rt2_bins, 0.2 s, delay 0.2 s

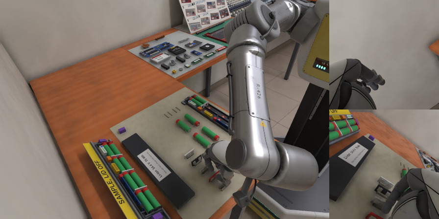R 672 -46 18, 0 -13 -99, -10 -99 13, 4, tips 17 36 122, 18 66 124, 7 47 80, -11 44 71. L 625 300 306, 0 0 -100, -100 0 0, 104, tips 9 10 133, 25 -112 135, 6 -113 135, -11 -113 131. Base. Camera 930 140 530, -41 -64 -65, -79 61 -10

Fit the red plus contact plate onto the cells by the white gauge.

0 128 128 128 128 128 128 245 128 128 128 128 128 128 128 128 128 128 128 128 128 128 128 128 128 128 0 128 128 128 128 128 128 128 128 128 128 128 128 128 128 128
